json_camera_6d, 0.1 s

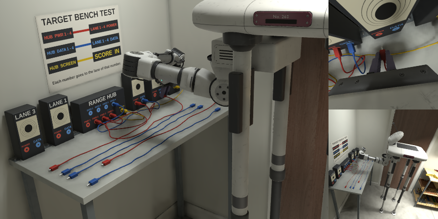R -3 -76 1774, -26 75 60, 69 -29 66, 15. Base. Camera 1450, -7 -93 -35
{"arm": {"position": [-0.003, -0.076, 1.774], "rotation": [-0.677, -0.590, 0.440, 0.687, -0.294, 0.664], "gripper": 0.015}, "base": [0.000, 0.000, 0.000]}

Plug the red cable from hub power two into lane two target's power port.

{"arm": {"position": [-0.010, -0.072, 1.778], "rotation": [-0.710, -0.575, 0.407, 0.647, -0.305, 0.699], "gripper": 0.000}, "base": [0.000, 0.000, 0.000]}
